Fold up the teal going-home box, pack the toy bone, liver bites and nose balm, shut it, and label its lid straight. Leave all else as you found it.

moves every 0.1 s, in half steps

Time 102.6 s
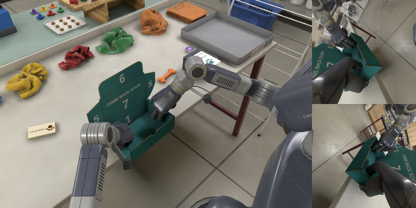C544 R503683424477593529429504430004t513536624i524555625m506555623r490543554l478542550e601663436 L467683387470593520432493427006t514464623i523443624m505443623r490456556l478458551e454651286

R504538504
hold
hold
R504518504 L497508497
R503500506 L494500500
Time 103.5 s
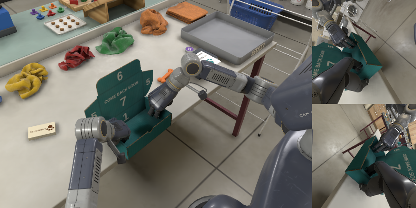C544 R499682428480594528428506431005t514536624i524556625m506556625r490543555l478542550e597661437 L463683391471594519431493428005t515462623i523441625m506441624r490456556l478458551e453650290

R467500535500506500500 L456502541501504499500
R470500532501506501500 L460502537501504499500m500506498
R477500528501504501500e480486503 L469502528
R486500520t502512496i498494498m500495498 L477502520500502500500t501488496i499504499m500504499
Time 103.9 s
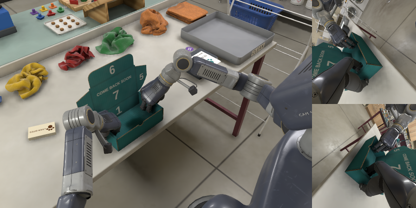C544 R493682435481594529425506434005t514536624i524556625m506556625r490543555l478542550e591658437 L455683400472594520429494430005t515462623i523442624m506442624r490456556l478458551e453648299

R493500510t500504499i499498499m500498499 L486502508t500496499i500501500m500501499
Rt500499500i500501500m500501500 Lt500501500i500499500m500499500r500500501
Rt500498500i500502500m500502500 Lt500502500i500498500m500498500r500499500
Rt500497500i500503500m500503500 Lt500503500i500497500m500497500r500499500
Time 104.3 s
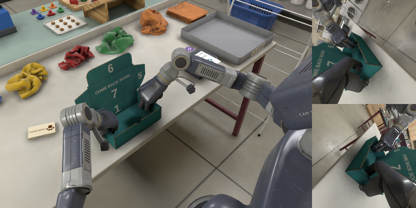C544 R491682437481594529425506434008t514535624i524558626m506558625r490543555l478542550e591658437 L453683401472594521428494431008t515464624i523440625m506440624r490456556l478458551e453648300

Rt500496500i500504500m500504500 Lt500503500i500497500m500497500r500501500
Rt501495500i500507499m500506500r500498504l501498503 Lr500501500
Ri500505500r500499504l501497504 Li500500499m500499500
Rr500498508l500498504 Li500501500m500501500
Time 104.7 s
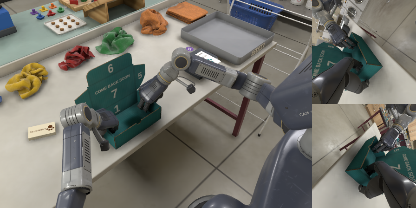C544 R492682437481594529425506434019t514530624i524564625m506564625r490542558l478540553e591658437 L453683401472594521428494431014t515466624i523438625m506438624r490456556l478458551e453648300

Rr500499507l500499503
Rt500498500i500501500m500501500r500499507l500501504 Lt500501500i500499501m500499500
R501502499r500500506 L500500497i500499500m500499500
R500500497t500497501i500503500m500503501r500500507 L500496497t500504500i500497500m500497500r500501501l500500501
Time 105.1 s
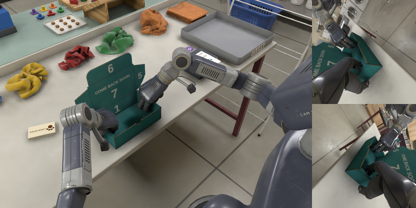C544 R492682437480593530425505434022t515528624i524565625m506565625r490540563l478540557e591658438 L453683401472594520428494431014t515467624i523438625m506437624r490456556l478458551e453648300

R503490494t500497500r500500508 L503486494t500506500i500496500m500496500r500503504l501501504
R506476489t500496500i500504500m500504500l501499501 L509472492t500506501i500496501m500496501r500503507l500501503
R510448482r500500502l501498502 L518446487t500506501i500495501m500495501r500501504l501502505
R516430476r500500497 L523430483m500496501r500500502l500500503e493464493
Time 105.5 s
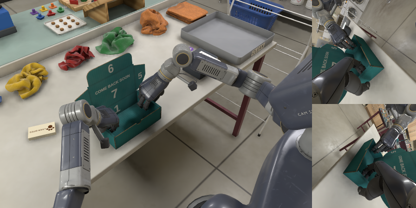C544 R493676435481594529425506434030t514524624i524569625m506569625r490540571l479540559e591655438 L455676400472594520428494431025t515473624i523433626m506433625r490459562l478460554e453645299

R513450482r500500498 L517450486t500503500r500500502l500500503e494470494
Rr500500498 Ll500500502
Rr500500498
Lr500500502l501500501
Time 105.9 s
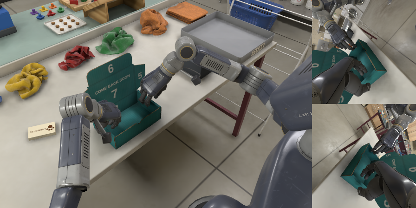C544 R494669433481594529425506434031t514524624i524570625m506570625r490540568l479539560e590652439 L457670398472594520428494431030t515476624i523431626m506430625r490459564l478460558e452642298

Rr500500498 Ll501500501
Lr500500502
R503498497 L503498497r500501501
L503498497l500501501
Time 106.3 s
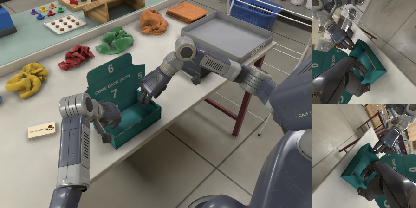C544 R494669433481594529425506434031t514524624i524570625m506570625r490540566l479539560e590652439 L457670398472594520428494431030t515476624i523431626m506430625r490459566l479460559e452642298

R503500497
hold
hold
hold
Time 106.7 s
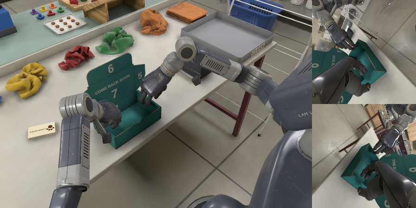C544 R494670432481594529425506434031t514524624i524570625m506570625r490540566l479539560e591652439 L457670398472594520428494431030t515476624i523431626m506430625r490460566l479461559e452642298

R523472514494526500500t501499500i500501500m500501500e520486506
R542452534487552501500t501498500m500502500e540478509
R545468560486558503500e545490506
R539498579486558503500i500502500m500502500e542506500
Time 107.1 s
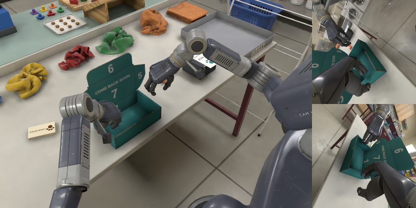C544 R503664442490596526407500464034t515522624i524571626m506571625r490540566l479539560e598650441 L457670398472594520428494431030t515476624i523431626m506430625r490460566l479461559e452641298

R534514591486558503500t500499500e534510497
R528518593483558503500t500499500m500501500e523508497
R522518593483558503500m500501500e513504499
R518516592486556503500t500498500i500501500m500501500
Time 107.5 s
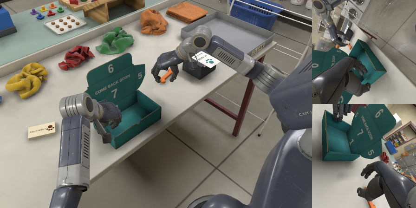C544 R508668463498599516400496509036t515521624i524572626m506573625r490540566l479539560e604651440 L457670398472594520428494431030t515476624i523431626m506430625r490460566l479461559e452641298

R517514593486556503500m500501500
R511510593484558501500t500498500i500502500m500502500
R507504595483558503500m500501500
R502500588486552503500
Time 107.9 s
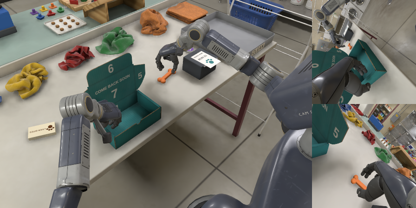C544 R511670484500600502414499551040t515520624i524574626m506574625r490540566l479539560e600649441 L457670398472594520428494431030t515476624i523431626m506430625r490460566l479461559e452641298

R501498552493532501500
hold
hold
hold
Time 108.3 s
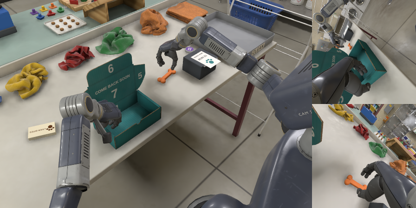C544 R511670489500600500419500559040t515519624i524575626m506574625r490540566l479539560e597647441 L457670398472594520428494431030t515476624i523431626m506430625r490460566l479461559e452641298

hold
hold
R499498499
R497498500e496492501
R499498499
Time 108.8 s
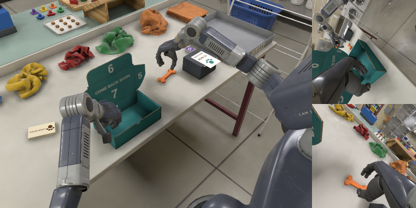C544 R510670489500600501419500559040t515519624i524575626m506574625r490540566l479539560e597647441 L457670398472594520428494431030t515476624i523431626m506430625r490460566l479461559e452641298

hold
hold
R499532499t500501500i499499500
R496562501
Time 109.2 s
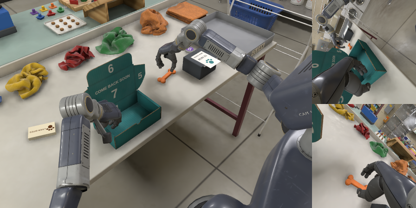C544 R510675489500600501419500559040t515520624i524574626m506574625r490540566l479539560e597648441 L457670398472594520428494431030t515476624i523431626m506430625r490460566l479461559e452641298

R497562500t500505500i499497500m500498500r500500499l500501499
R501546499t500501500i500498500l500501500
R501528499t500504500i500497500
R501516499t500499500i501500500
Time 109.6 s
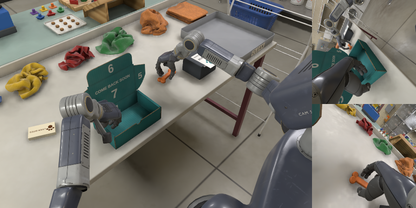C544 R509684489500600501419500559034t515523624i523571626m506572625r490540566l479540560e598654439 L457670398472594520428494431030t515476624i523431626m506430625r490460566l479461559e452641298

R501508499
Ri500501500
Rr500500501
Rt500503500i500495500m500496500
Rt500504500m500495500
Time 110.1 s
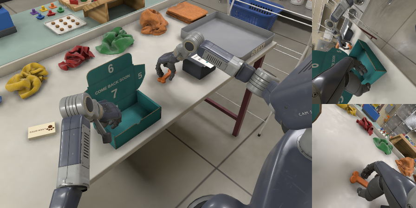C544 R509685489500600501419500559035t515522624i524571626m506572625r490540566l479540560e598655439 L457670398472594520428494431030t515476624i523431626m506430625r490460566l479461559e452641298

Rt500504500i500494500
Rt500504500i500494500m500495500
Rt500503500i500494500m500495500
Rt500503500i500494500m500495500
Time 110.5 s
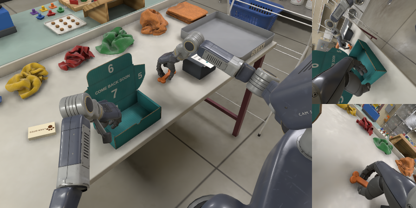C544 R509685489500600501419500559023t515527624i524564626m506565625r490540566l479540560e598655439 L457670398472594520428494431030t515476624i523431626m506430625r490460566l479461559e452641298

R500498497t500504500i500494500m500495500
Rt500504500i500494500m500495500
Rt500504500i500494499m500495500
Rt500499500i500499499m500495500
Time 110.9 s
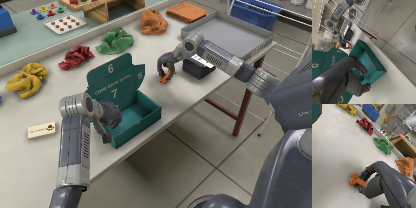C544 R509685489500600501419500559016t515529625i524558626m506560626r490540566l479540560e598655439 L457670398472594520428494431030t515476624i523431626m506430625r490460566l479461559e452641298

Rt500505499i499497499m500499499r500500499
Rt501511497i499495498m500498498r500500497l500500498
R501498499t501516495i498493498m500497497
R501490499t501514496m500495498r500500497l501500497
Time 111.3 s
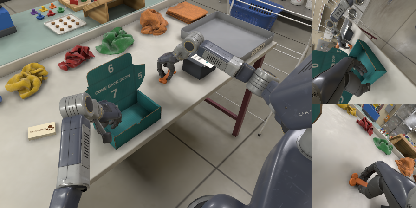C544 R509685489500600501419500559014t515530624i524558626m506560625r490540564l478540558e598655439 L457670398472594520428494431030t515476624i523431626m506430625r490460566l479461559e452641298

R501480499i498492498m500494498r500500497e497484506
R500466497t502512497r500500497l501501498e496476507
R501458499r500500497l500500498
R500470497
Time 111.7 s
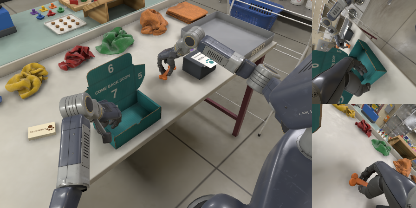C544 R509679489500600501419500559014t515530624i524558626m507560625r490540561l479540556e598651440 L457670398472594520428494431030t515476624i523431626m506430625r490460566l479461559e452641298

Rt502513496m499494497r500500497l500500498
R501498499
hold
Rr500501498l500501498
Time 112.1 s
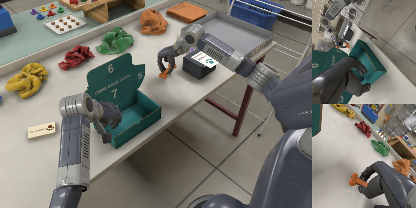C544 R509678489500600501419500559014t515530624i524557626m506559625r490540558l478541553e597650440 L457670398472594520428494431030t515476624i523431626m506430625r490460566l479461559e452641298

hold
hold
R501498499r499501499l500501498
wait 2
R504478487484482490500m500495498r500502499
R507458476469462483500
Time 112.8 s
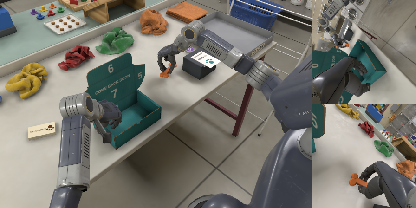C544 R510675487505600493414508550014t515530624i524557626m506559625r490542556l478542551e595648441 L457670398472594520428494431030t515476624i523431626m506430625r490460566l479461559e452641298

R504448465468454481500
R504450456469454483500
R506448449469452483500
R506446441470452484500
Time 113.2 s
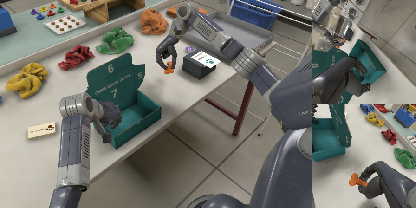C544 R512663477525593474405528512014t515530624i524557626m506559625r490543556l478542550e580633440 L457670398472594520428494431030t515476624i523431626m506430625r490460566l479461559e452641298

R505442428475450489500
R503442418477448491500
R500448421482456496500
R497456426487464499500e480478489
